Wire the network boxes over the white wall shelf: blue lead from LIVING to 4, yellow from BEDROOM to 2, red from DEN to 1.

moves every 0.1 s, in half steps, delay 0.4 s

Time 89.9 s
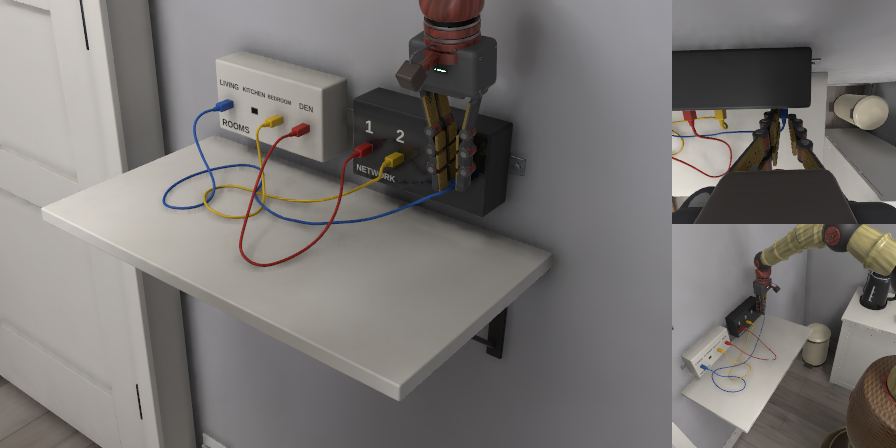C529 R543618492509599511578500437013e458500432

R512500515
R505498507
R498496499
R494496495
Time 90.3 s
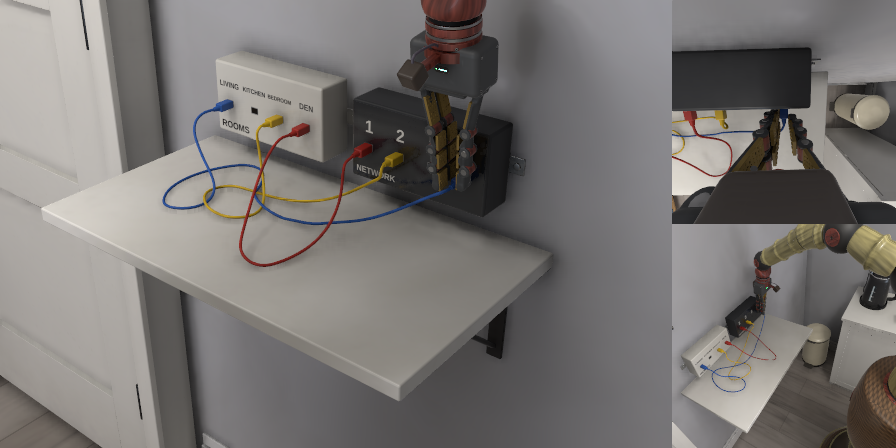C529 R543618492508599511578501437013e459502433

R493496492
hold
R493494492
hold
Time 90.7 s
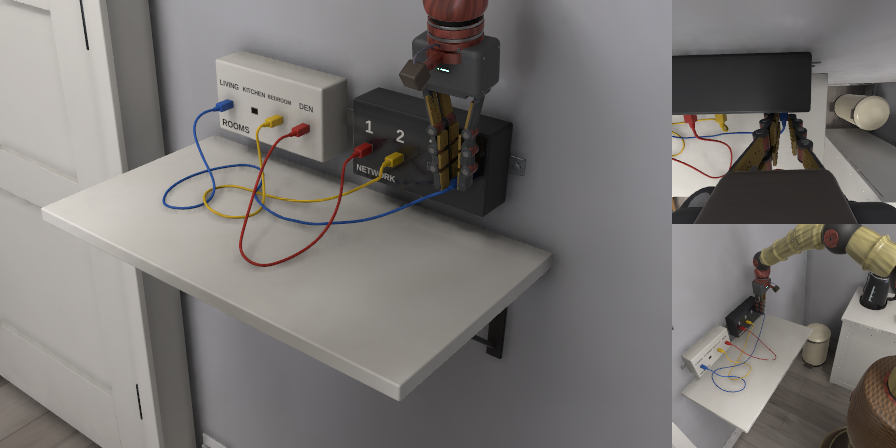C529 R543618492508599511578501437013e459502433

hold
R496494498
R499494502
R504494506
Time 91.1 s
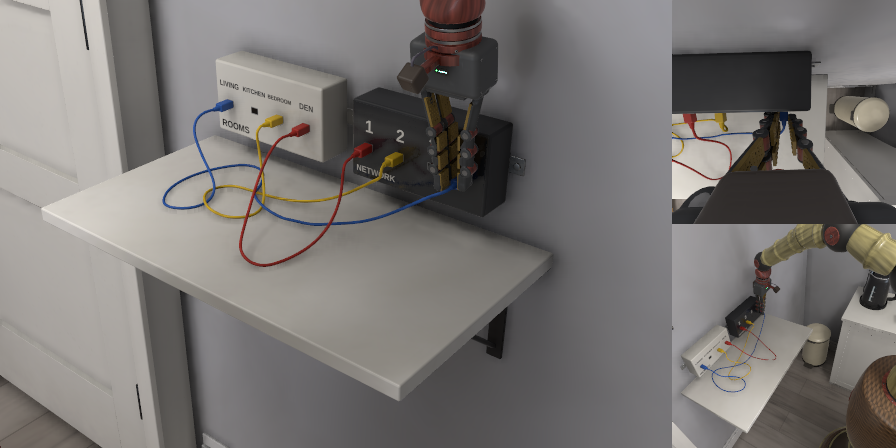C529 R543618492510599512578500437013e458500432

R508496511
hold
hold
hold
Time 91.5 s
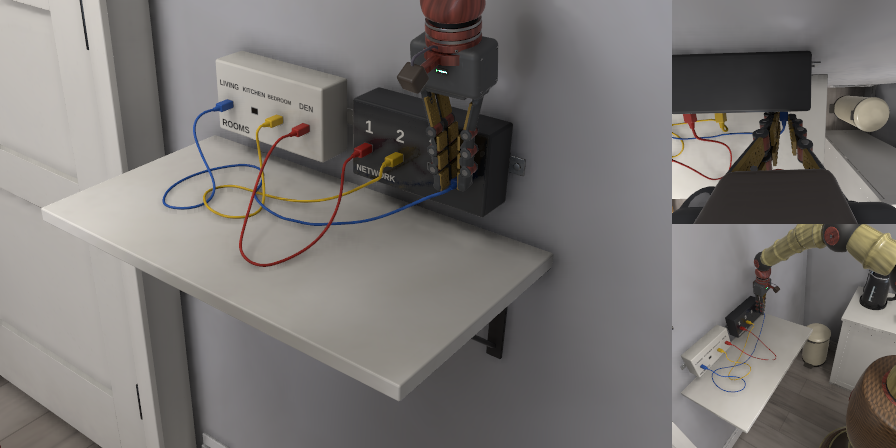C529 R543618492509599512578500437013e458500432

R504496504
R502496501
R498496499
R496496498
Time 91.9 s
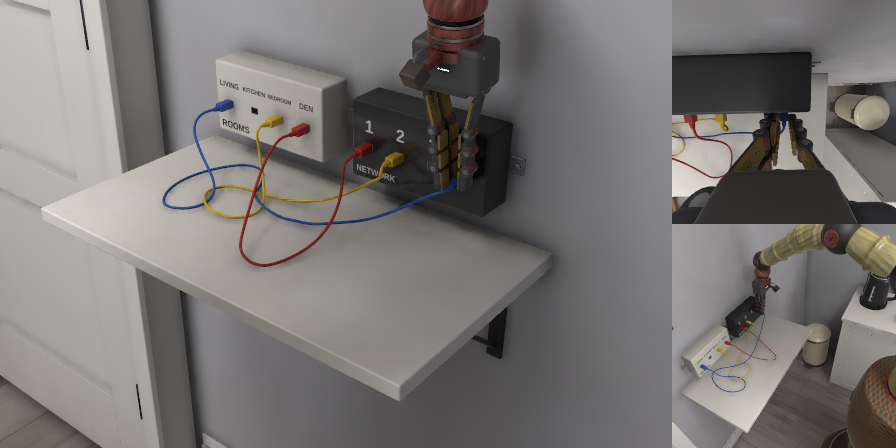C529 R543618492508599511578501437013e459502433

hold
hold
R498494499501500498527
hold
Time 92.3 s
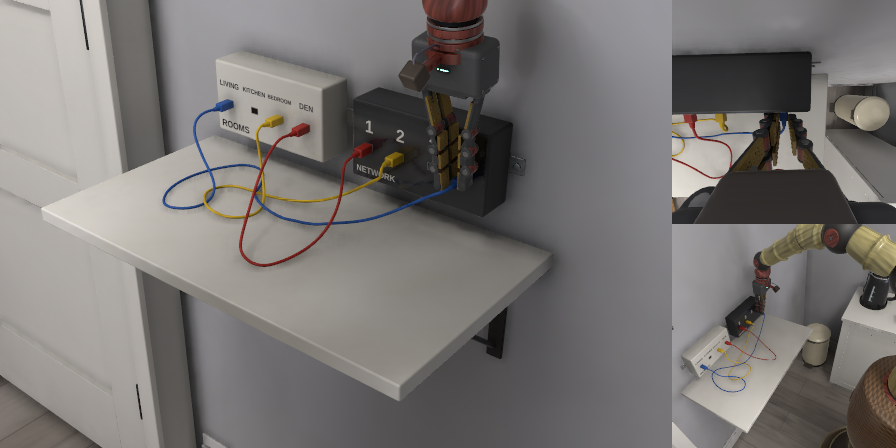C529 R543618492509599512578501437013e459501433

hold
hold
hold
R497498496
